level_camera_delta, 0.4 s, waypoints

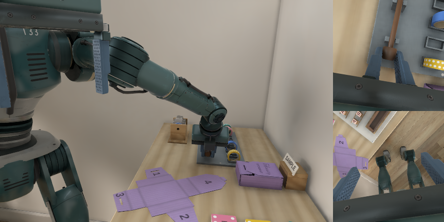R -137 55 292, 0 100 0, -72 0 -70, 110. L 148 351 727, 7 87 49, 99 1 -16, 23. Base. Camera 1186, 0 27 96, 100 -2 0

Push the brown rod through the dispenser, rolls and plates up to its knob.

L497487502500500500477 B500500500
